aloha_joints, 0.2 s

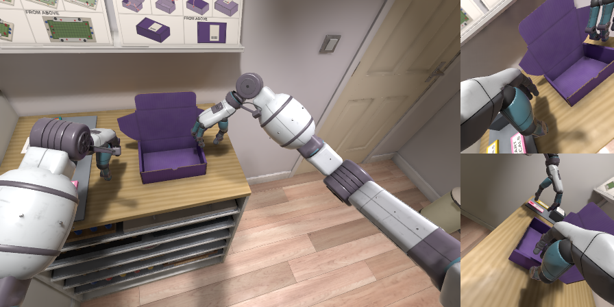R joints 84 22 -38 73 76 -86 -43, 856 -73 1001, 0 3 -100, 25 97 3, 33, tips 22 33 153, 31 87 156, 6 86 156. L joints 89 45 -54 86 64 -69 9, 875 262 1014, 0 0 -100, -92 40 0, 74, tips 21 -11 153, 30 -105 154, 6 -105 154. Torso joints 466. Base. Camera 330 243 1630, 52 -42 -74, -49 -86 14
[1.547, 0.784, -0.935, 1.498, 1.125, -1.202, 0.161, 0.62, 0.021, -0.011, 0.153, 0.030, -0.105, 0.154, 0.006, -0.105, 0.154, 1.467, 0.383, -0.660, 1.268, 1.321, -1.497, -0.743, 0.28, 0.022, 0.033, 0.153, 0.031, 0.087, 0.156, 0.006, 0.086, 0.156, 0.466, 0.000, 0.000, 0.000]

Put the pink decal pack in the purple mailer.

[1.546, 0.781, -0.937, 1.491, 1.125, -1.200, 0.157, 0.63, 0.021, -0.010, 0.153, 0.030, -0.106, 0.154, 0.006, -0.106, 0.154, 1.471, 0.385, -0.660, 1.282, 1.323, -1.511, -0.727, 0.26, 0.022, 0.032, 0.153, 0.030, 0.084, 0.155, 0.006, 0.084, 0.154, 0.467, 0.000, 0.000, 0.000]
